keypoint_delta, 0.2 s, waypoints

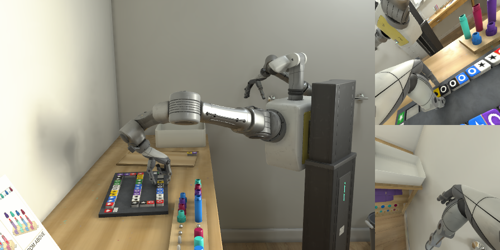R 402 288 2189, 0 100 0, -72 0 70, 104, tips 9 -10 133, 25 112 135, 7 113 135, -11 113 131. L -122 519 1385, 0 100 0, -100 0 -9, 20, tips 14 -26 134, 16 -76 136, 7 -47 77, -11 -44 69. Base. Camera 1349, 0 20 98, 100 2 0

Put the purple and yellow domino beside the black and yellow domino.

R500500500 L500499500504500499495500499t500500500i500500500m500500501r500501501 B500500500
